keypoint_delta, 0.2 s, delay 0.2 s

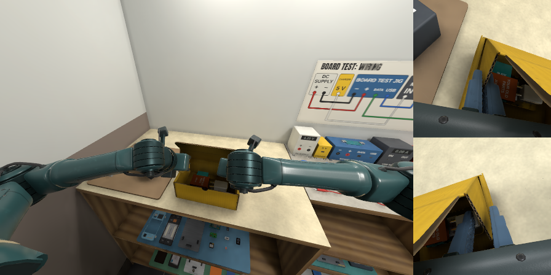R 102 338 332, 15 73 66, 95 7 -29, 22. L -92 340 377, 16 72 67, 99 -7 -16, 3. Base. Camera 470, 0 51 86, 100 0 0

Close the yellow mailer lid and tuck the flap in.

R498495495489499505513500497 L500501501504500498495501500 B500500500
